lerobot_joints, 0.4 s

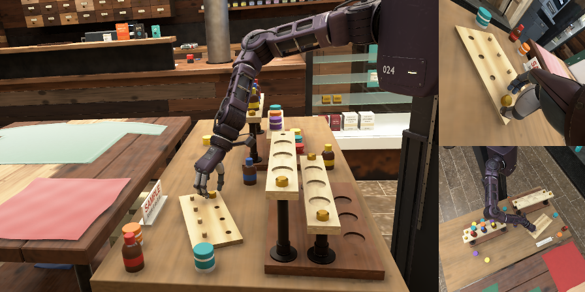R joints 76 57 -118 97 31 -25 66, 498 -243 32, 0 0 -100, 96 29 0, 35, tips 12 15 104, 20 63 105, 6 63 105, -8 33 55, -18 33 50. Torso joints 724. Base. Camera 788 584 477, -34 -88 -34, -92 39 -7
{"j1.pos": 76.4, "j2.pos": 57.3, "j3.pos": -118.4, "j4.pos": 96.8, "j5.pos": 30.7, "j6.pos": -25.2, "j7.pos": 65.8, "grip.pos": 44, "thumb_x.pos": 12.4, "thumb_y.pos": 15.2, "thumb_z.pos": 104.3, "index_x.pos": 19.7, "index_y.pos": 63.4, "index_z.pos": 105.5, "middle_x.pos": 5.7, "middle_y.pos": 63.2, "middle_z.pos": 104.8, "ring_x.pos": -8.4, "ring_y.pos": 33.4, "ring_z.pos": 55.3, "little_x.pos": -18.0, "little_y.pos": 32.7, "little_z.pos": 49.8, "t1.pos": 724.0, "forward.pos": 0.0, "left.pos": 0.0, "turn_left.pos": 0.0}

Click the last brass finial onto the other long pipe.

{"j1.pos": 75.1, "j2.pos": 56.8, "j3.pos": -117.7, "j4.pos": 95.8, "j5.pos": 29.7, "j6.pos": -24.7, "j7.pos": 66.4, "grip.pos": 30, "thumb_x.pos": 12.4, "thumb_y.pos": 21.2, "thumb_z.pos": 104.4, "index_x.pos": 19.7, "index_y.pos": 54.4, "index_z.pos": 105.5, "middle_x.pos": 5.7, "middle_y.pos": 57.0, "middle_z.pos": 104.8, "ring_x.pos": -8.5, "ring_y.pos": 33.5, "ring_z.pos": 54.9, "little_x.pos": -17.5, "little_y.pos": 32.6, "little_z.pos": 49.0, "t1.pos": 724.0, "forward.pos": 0.0, "left.pos": 0.0, "turn_left.pos": 0.0}
